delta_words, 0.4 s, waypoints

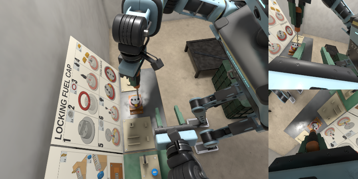R -27 447 318, 0 100 0, -39 0 -92, 29. L 77 478 203, -10 25 96, 99 -1 10, 54. Base. Camera 649, -6 85 52, 100 7 0

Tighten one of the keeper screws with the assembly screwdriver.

R right 2 down 3 away 2 cw 51 close 29 L left 1 tipaway 0 B500500500
